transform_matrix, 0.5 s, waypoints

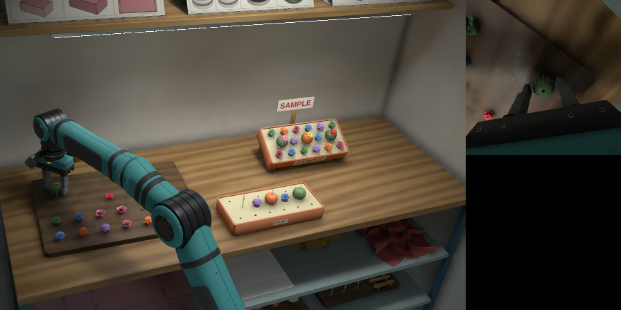R 825 532 43, 0 0 -100, 57 82 0, 50. Base. Camera -756 440 1190, 81 -24 -54, -22 -97 10
matrix: -0.822 0.570 -0.004 0.825 0.570 0.822 0.001 0.532 0.004 -0.002 -1.000 0.043; gripper: 0.050
base: 0.000 0.000 0.000

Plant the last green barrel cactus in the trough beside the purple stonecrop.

matrix: -0.822 0.570 -0.005 0.824 0.570 0.822 0.000 0.532 0.004 -0.003 -1.000 0.037; gripper: 0.044
